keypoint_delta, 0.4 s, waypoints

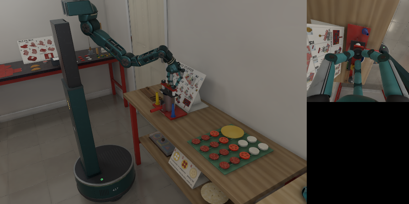R 105 666 1530, 0 100 0, -99 0 -16, 23, tips 0 -20 153, 17 10 153, -17 10 153. Base. Camera 906, -2 46 89, 100 5 0

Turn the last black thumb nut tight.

R501499498479499528522500476t500500500i500500500m500500500 B500500500
